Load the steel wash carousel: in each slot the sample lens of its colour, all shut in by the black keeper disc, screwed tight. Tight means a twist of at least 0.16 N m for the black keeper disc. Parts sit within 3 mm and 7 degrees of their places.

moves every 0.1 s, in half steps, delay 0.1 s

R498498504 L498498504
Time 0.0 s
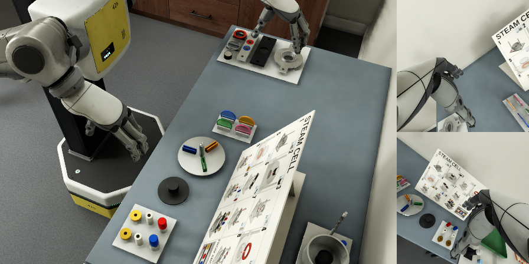C552 R460656367500600500592500460104t509490633i525612635m507613635r489613631e353632390 L554660450500600500408500540104t509510633i525388635m507387635r489387631e534650540

Li499500500m500502500
Li497500500m499521498r499511501
Li494500500m498547484r499545493
Li493500500m500559458r500564468
Lm501543454r501555443
Li497500500m502519466r502526449
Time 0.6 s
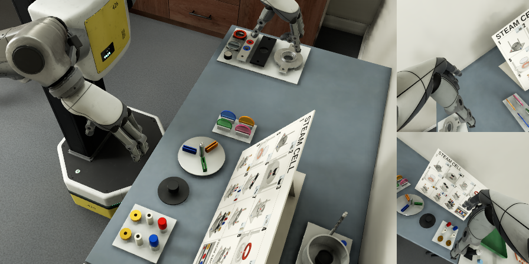C552 R460656367500600500592500460104t509490633i525612635m507613635r489613631e353632390 L554660450500600500408500540078t509510633i518387634m505444608r487443613e534650540

hold
Lm500502493r500500492
Lt500498501i499503501m500500495r500500497
L493504501500506500500t501494501i500507501e500498504
L486514497500514500500t501491501i500510501e502494514
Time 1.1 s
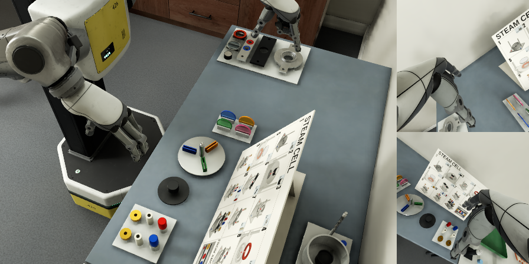C552 R460656367500600500592500460104t509490633i525612635m507613635r489613631e353632390 L554660450500600500409500540072t509509633i516389635m506453581r489457572e534650540

L477524497500524500500t501490500i500510500e507502522
L469532495498532499500i500510500e512522520
L463540490497536501500i500510500e513534514
L463542490499538502500t500498499i500511500
L463540490499538502500t501495500i500511500
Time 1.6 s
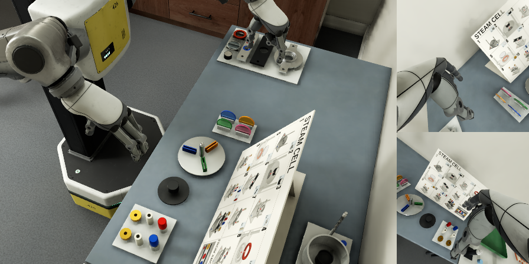C552 R460656367500600500592500460104t509490633i525612635m507613635r489613631e353632390 L545670447500600500424500565051t511498634i516408636m506453581r489457571e536655545

L463540490500538500500t501491500i500511500
L461542489500538500500t502490500i500511500e510550498
L463542490499538502500t502490500i500511500e509552496
L464542491499540502500t502490500i500511500
L466542491499540502500t501491500i500512500
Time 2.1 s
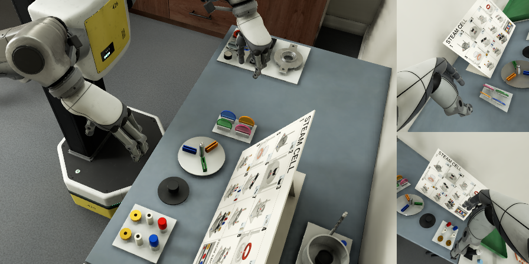C552 R460656367500600500592500460104t509490633i525612635m507613635r489613631e353632390 L537679443501600500448500585032t513486634i516423636m507453581r489457571e538664546

L468544492499538502500t501492500i500506500
L474546493499538502500t501491500i500506500
L478546495500538500500t501490500
L479544496500538500500t502489500
L484542496499538502500t500498500i501505499
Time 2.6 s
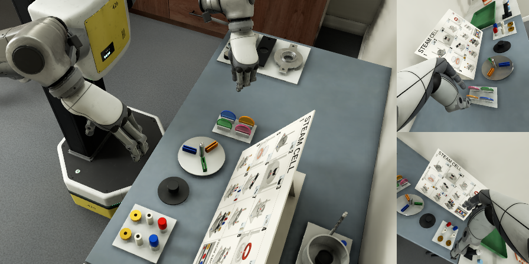C552 R460656367500600500592500460104t509490633i525612635m507613635r489613631e353632390 L529693441501600500484500599011t515470634i517434636m507453581r489457571e540676547

L486542497499538502500t500490497i502513496m500500497r500500498
L489542499499538502500t500499500i500499500m500500499r501500500
L491542500500538500500t500497501i499496501r500500501
L495542502500538500500m500500502r500500501
L495544502499538502500t500495499i500504499m500500501
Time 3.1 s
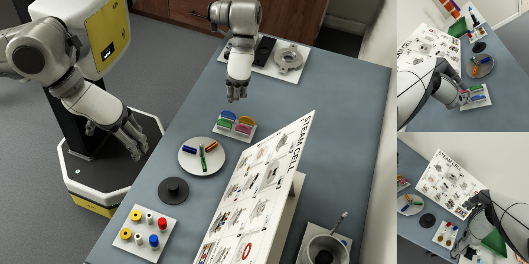C552 R460656367500600500592500460104t509490633i525612635m507613635r489613631e353632390 L527704440500600500519500598005t516466635i517436635m507453580r489457571e540685546

L496540503499532502500t500498500i500499500
L498530504500526500500
L501516503500516500500
L499504502t500501500
hold
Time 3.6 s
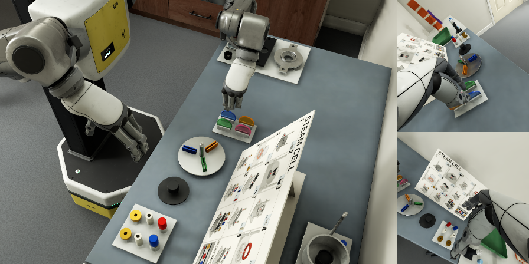C552 R460656367500600500592500460104t509490633i525612635m507613635r489613631e353632390 L527711440499600500538500592004t516464635i517435635m507453580r489457571e539689545

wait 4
L499496506
hold
hold
hold
L498510499
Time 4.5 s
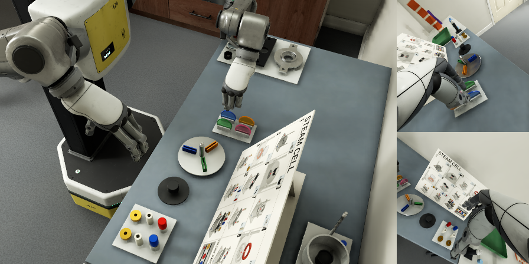C552 R460656367500600500592500460104t509490633i525612635m507613635r489613631e353632390 L527711440499600500538500593004t516465634i517435635m507453580r489457571e539689545

L498520495499502497500
L500528496
L500528500
L498530504
L496526503
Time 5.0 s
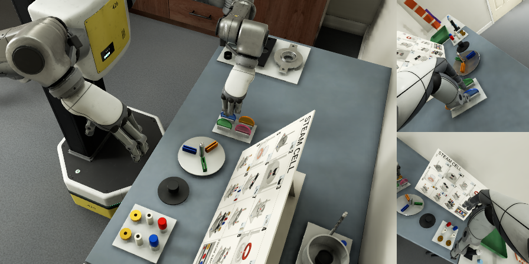C552 R460656367500600500592500460104t509490633i525612635m507613635r489613631e353632390 L527718439500600500539500592004t516465634i517435635m507453580r489457571e538693545

L499516502
L499506502
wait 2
Lt500498500i500501500
Lt501495500i500505500
Lt501495500
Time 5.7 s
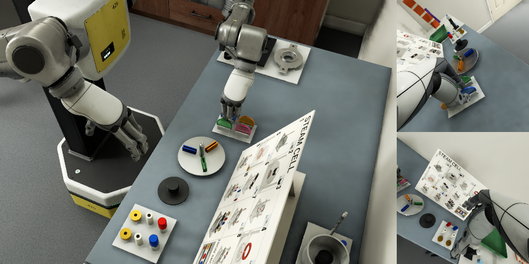C552 R460656367500600500592500460104t509490633i525612635m507613635r489613631e353632390 L526721439500600500539500592004t516465634i517435635m507453580r489457571e538695545

Lt501495500i501505500
Lt501496500i501505500
Lt501496500i501505500
hold
L499494502t501490497i502510496m500500499r500500499
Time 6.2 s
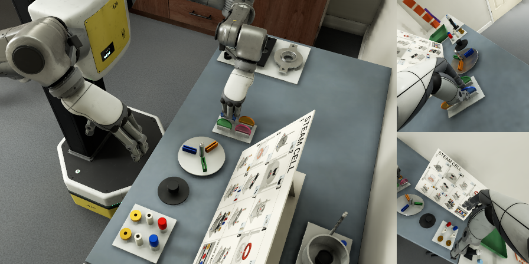C552 R460656367500600500592500460104t509490633i525612635m507613635r489613631e353632390 L527720439500600500539500592000t517459635i518441636m507453580r489457571e538695545

L499490502t502480491i503520490m500500496r500500497
L498480504t503472486i505527485
L500468504t503473487m500500496r500500497
L498442504499498502500t503474488m500500497r500500497
L496422500497498501500t503474489i504526487m500500497r500500497
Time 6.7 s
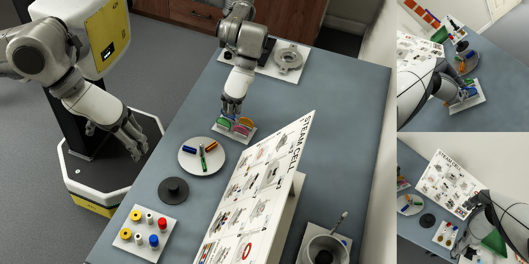C552 R460656367500600500592500460104t509490633i525612635m507613635r489613631e353632390 L527716439500600500538500592000t517456634i519444635m507453576r489457568e539691545

L481416485497498501500t503473488m500500497r500500497
L463428467496498503500t503473488m500500497r500499497
L441456445496498503500t503473488m500500497r500499497
L428482431495498502500t503474488m500500497r500499497
L420496425t503474488m500500497e474488428
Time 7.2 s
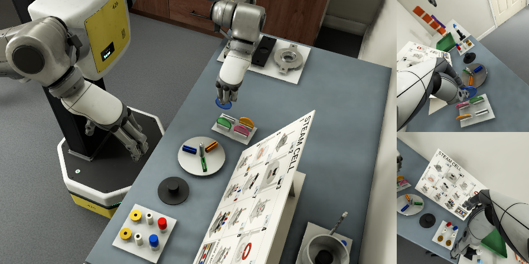C552 R460656367500600500592500460104t509490633i525612635m507613635r489613631e353632390 L518699430499600497537503593000t517456634i518443635m507453571r489456563e536682533

L420500425496498500500t503474488m500499497r500499498
L422508425495496502500t503473488
L429522434495496502500t503473488r500498499
L451542456495496502500t503474488
L476558481495498502500t503474488
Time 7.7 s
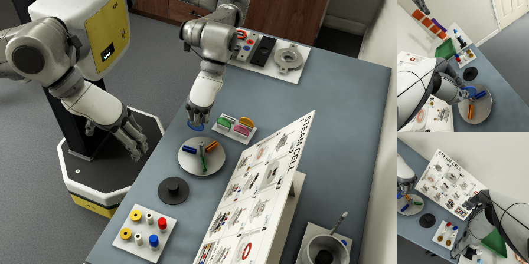C552 R460656367500600500592500460104t509490633i525612635m507613635r489613631e353632390 L498702411497600495534506594000t517456634i518443635m507452568r489454560e529683517

L492556498495498502500t503474488
L499542502t503473488
L500522504t503473488
L498508504498500499500t503474488
Lt503474488
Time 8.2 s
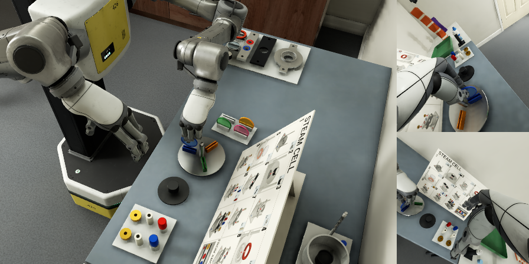C552 R460656367500600500592500460104t509490633i525612635m507613635r489613631e353632390 L497713409496600492533509594000t517456634i518443635m507452568r489453560e528690518

Lt503474488
Lt503474488
L501500503t503474488
L501504503497502501500t503474488
L500508504t503474488
L500510504t503474488
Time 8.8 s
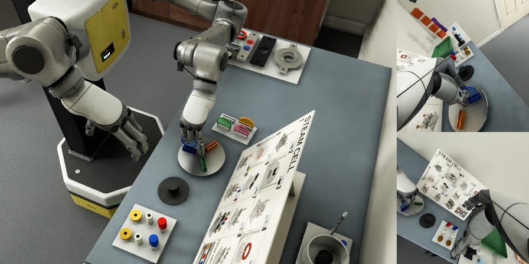C552 R460656367500600500592500460104t509490633i525612635m507613635r489613631e353632390 L497714409496600491534510594000t517456634i518444635m507452568r489453560e529692519

L499510502t503474488
L499508502t503474488
L499508502t503474488
L498510504t503474488
L498512504t503474488
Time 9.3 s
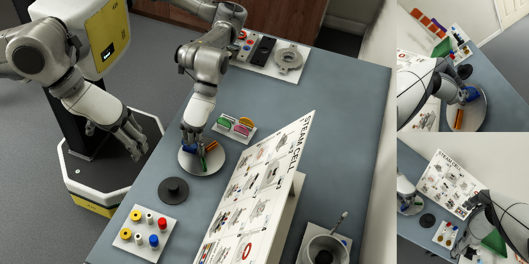C552 R460656367500600500592500460104t509490633i525612635m507613635r489613631e353632390 L497717409496599491534510594000t517456634i518443635m507452568r489453560e529693519

L498510504t503474488
Lt503474488
L499500502t502474488
Lt502474488
Lt502474488
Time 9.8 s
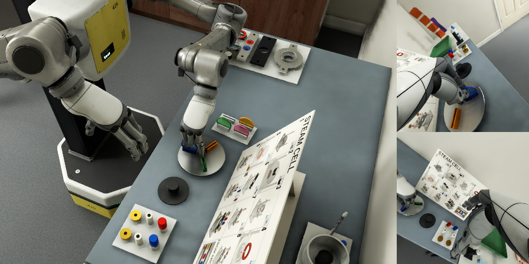C552 R460656367500600500592500460104t509490633i525612635m507613635r489613631e353632390 L497719409496599491534510594000t517456634i518443635m507452568r489453560e529695520

Lt502480492i504520491
Lt500493498i501507498
Lt500501500i500499500
hold
Li500499499
Lt500500499
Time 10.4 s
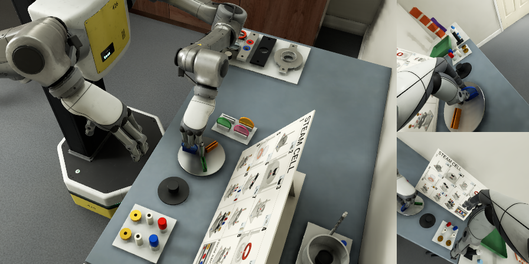C552 R460656367500600500592500460104t509490633i525612635m507613635r489613631e353632390 L497719409496599491534510594000t517459634i518442636m507452568r489453560e529695520

Lt500502500i500497500
Lt499506500i499493500m500501503r500501503
Lt499507500i499493500m500500505r500501506
Lt499504500i499495500m500503506
L498494504m500501507r500501506
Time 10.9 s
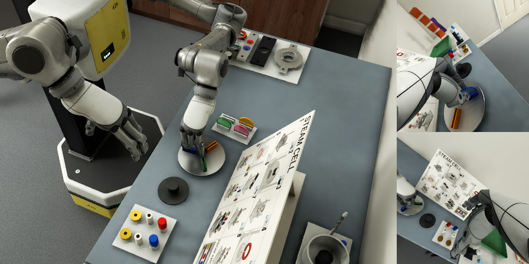C552 R460656367500600500592500460104t509490633i525612635m507613635r489613631e353632390 L497719409496599491534510594004t516464634i517435635m507452572r489454564e529695520

L498478504503502499500m500499504r500502505
L500456504m500499505r500502504
L509434509504502497500m500500502r500501503
L523424521504502497500m500500502
L545444539505502498500m500500502
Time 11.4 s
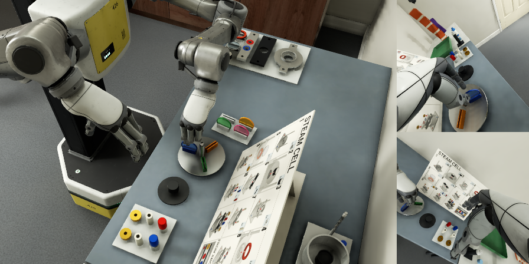C552 R460656367500600500592500460104t509490633i525612635m507613635r489613631e353632390 L498709410498600493535507593005t516465634i517434635m507453579r489457571e529686519

L564472556505502498500
L578490563505502498500
L577498565505502498500
L572510560505502498500
L560522554506502497500e515506544
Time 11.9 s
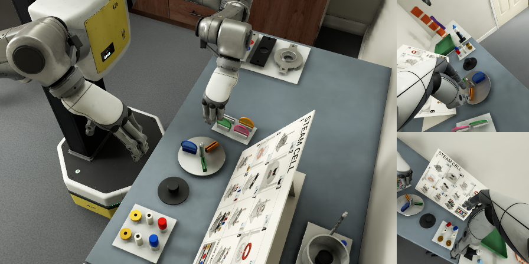C552 R460656367500600500592500460104t509490633i525612635m507613635r489613631e353632390 L516704425499600497537503593005t516465634i517434635m507453580r489456571e536685532

L539532534505502498500e509510527
L516534517505502498500
L504522505
L499506502
hold
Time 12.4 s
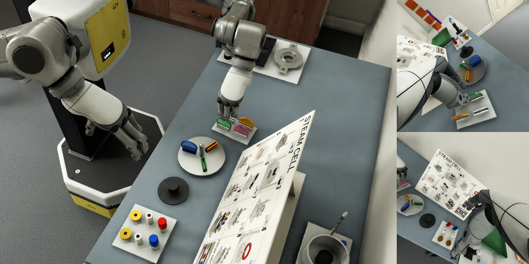C552 R460656367500600500592500460104t509490633i525612635m507613635r489613631e353632390 L523711431500600501538499592005t516465634i517434635m507453580r489456571e537687536

hold
L498506508497514501500
L497516510497526501500
L498524508497522501500
L497526505500510500500
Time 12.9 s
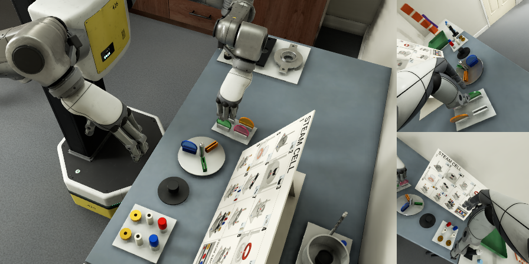C552 R460656367500600500592500460104t509490633i525612635m507613635r489613631e353632390 L523713431500600500546500589005t516465634i517434635m507453580r489456571e537688536

L497528505
L498528504
L499518502
hold
hold
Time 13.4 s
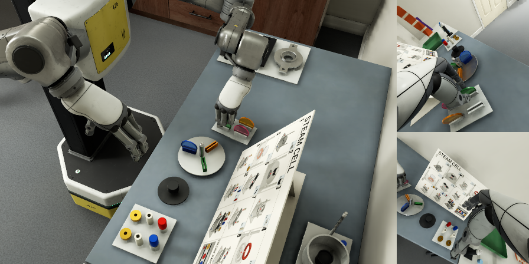C552 R460656367500600500592500460104t509490633i525612635m507613635r489613631e353632390 L523720432500600500550500586005t516465634i517434635m507453580r489456571e536693537

L498498504
Lt500499500
Lt500496500i500504500
hold
Lt500496500
Lt500497500i500504500
Lt500497500i500504500
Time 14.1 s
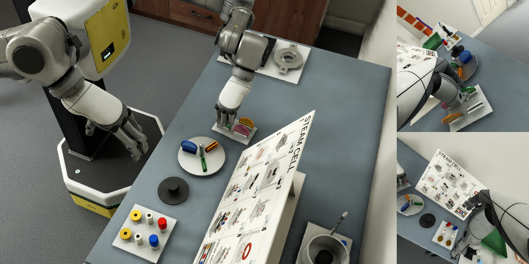C552 R460656367500600500592500460104t509490633i525612635m507613635r489613631e353632390 L523720432500600500550500586000t517461634i517438635m507453580r489456571e536693537

Lt500497500i500504500
Lt501497500i501505500
Lt501496500
Lt500495498i501506498m500500499r500500499
Lt502485494i503515493m500500497r500500497
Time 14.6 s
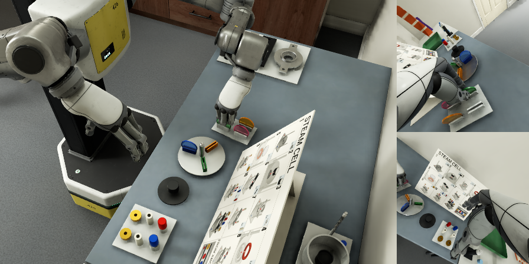C552 R460656367500600500592500460104t509490633i525612635m507613635r489613631e353632390 L523720432500600500550500586000t517458635i518442636m507453580r489456571e536693537

Lt503475488i505524487m500500496
Lt503474488i505525487r500500497
L498494504t503475489i505526487m500500497r500500497
L499490502t502475489m500500497r500500497
L499482502t503475488i505525487m500500497r500500497
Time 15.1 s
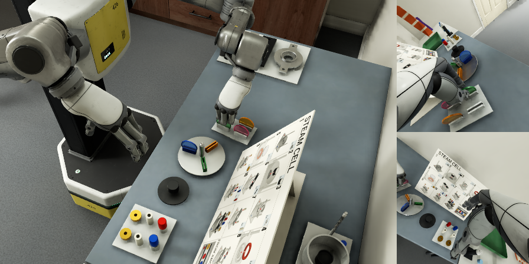C552 R460656367500600500592500460104t509490633i525612635m507613635r489613631e353632390 L523720432500600500550500586000t518456633i518443635m507453576r489456568e536693537

L499470502498502499500t503475488m500500497r500499497
L498446504496510500500t503475488m500500497r500499497
L498428504492520498500t503475489m500500497r500499497
L495424497488528496500t503475489m500500497r500499497
L489432486487532495500t503475489m500500497
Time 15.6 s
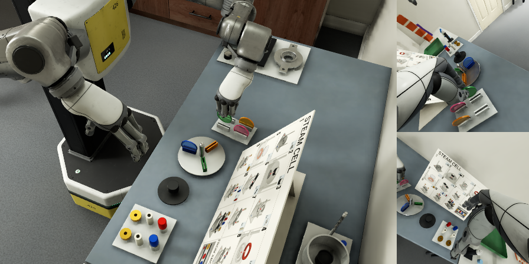C552 R460656367500600500592500460104t509490633i525612635m507613635r489613631e353632390 L523710432501600497556503583000t518456633i518443635m507453571r489455563e536688535

L479452462487532495500t503475489m500499498r500499499
L469472439487532495500t503475488m500499498r500499499
L460488421487532495500t503475488m500499499
L457496414485532494500t503475488
L457500414485532494500t503475489e447482412
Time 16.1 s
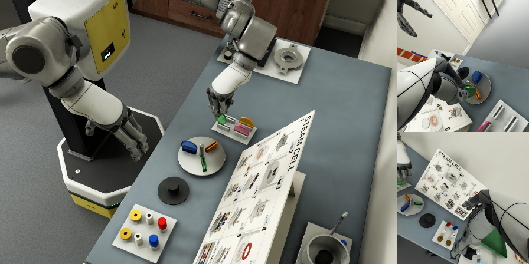C552 R460656367500600500592500460104t509490633i525612635m507613635r489613631e353632390 L517699419502599484578509562000t518456633i518443635m507452568r489454560e531682521

L458504420485532494500t503475489e441478413
L465518437485532494500t503475489
L476532458483532493500t503475489
L489546478483532493500t503475488
L497554494485532494500t503475488
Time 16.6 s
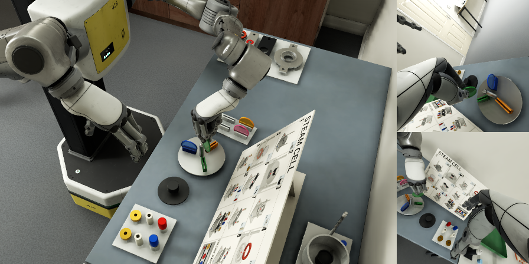C552 R460656367500600500592500460104t509490633i525612635m507613635r489613631e353632390 L507703400499596471593511535000t518456633i518443635m507452568r489454560e518679502

L499550502489526494500t503475488
L497536505493518496500t503475489
L497518505495510497500t503475489
L498504504t503475489
Lt503475489
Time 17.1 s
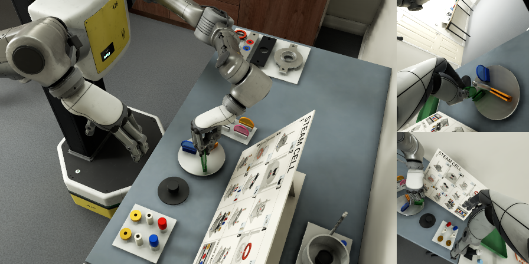C552 R460656367500600500592500460104t509490633i525612635m507613635r489613631e353632390 L507714398496593463598510514000t518456633i518443635m507452568r489454560e515686499

Lt503475488
Lt503475488
L496500503501498494500t503475489
L494504503503498490500t503475489
L495506504502498492500t503475489
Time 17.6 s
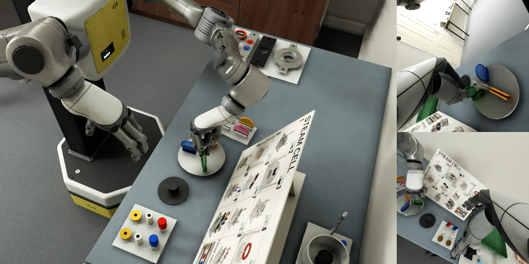C552 R460656367500600500592500460104t509490633i525612635m507613635r489613631e353632390 L507714398499593464599507515000t518456633i518443635m507452568r489454560e515686499

L498508504t503475489
L499510502t503475489
L499510502t503475488
L498510504t503475488
L498510504t503475488
